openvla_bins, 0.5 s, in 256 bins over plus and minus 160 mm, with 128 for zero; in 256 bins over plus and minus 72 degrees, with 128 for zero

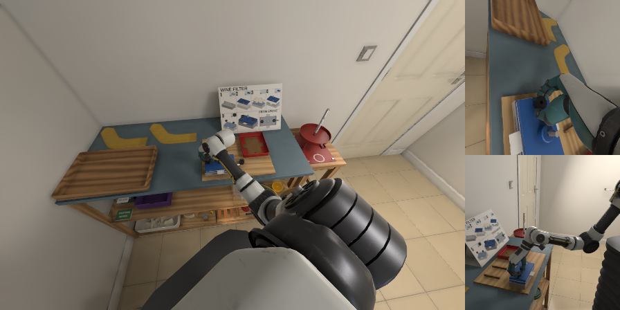R -130 29 820, 1 65 76, -86 -39 34, 24, tips 13 27 124, 24 66 125, 6 66 125, -10 41 57, -22 41 51. Base. Head -41 50. Camera 1539, 0 -64 -77

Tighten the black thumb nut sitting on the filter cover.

128 128 128 128 194 207 24 129 127 129 128 129 129 127 128 129 127 129 127 128 129 128 128 128 128 128 128
